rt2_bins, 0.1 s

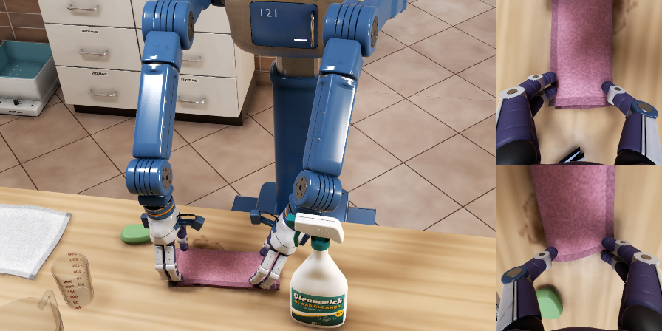R 677 -150 20, -1 13 -99, 100 1 -1, 66, tips 0 -42 146, 12 41 146, -12 41 146. L 669 27 25, 7 -46 -89, -100 -3 -6, 68, tips 0 43 145, 12 -42 147, -12 -42 146. Camera 1586 227 1113, -73 -17 -66, -19 98 -5

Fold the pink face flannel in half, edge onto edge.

0 128 128 128 128 128 128 117 128 128 128 128 128 128 128 128 128 129 130 127 130 129 128 119 128 128 128 128 128 128 128 127 128
